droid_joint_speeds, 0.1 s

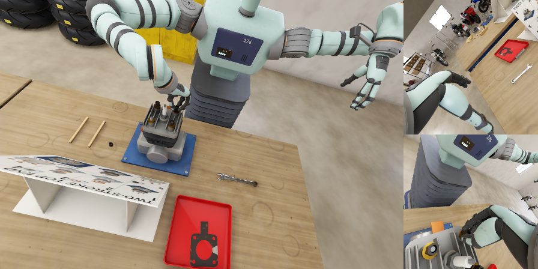R joints 88 67 -66 98 -83 100 77, 453 -168 227, 2 -5 -100, -53 85 -6, 5, tips 12 30 104, 21 46 106, 5 47 105. L joints 137 112 -90 127 -111 100 -167, 391 329 397, 0 0 -100, -100 0 0, 81, tips 13 10 103, 18 -89 104, 3 -90 105. Torso joints 212. Base. Camera 871 -115 665, -60 8 -79, -14 97 20

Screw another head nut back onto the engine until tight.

[-0.44, 0.53, 0.39, 0.79, -0.11, -1.43, 2.50, 1.00, 0.000, 0.000, 0.000, 0.000, 0.000, 0.000, 0.000, 0.000, 0.000, 0.00, -0.01, 0.00, 0.00, 0.00, 0.00, 0.00, 0.00, 0.000, 0.000, 0.000, 0.000, 0.000, 0.000, 0.000, 0.000, 0.000, 0.000, 0.000, 0.000, 0.00]
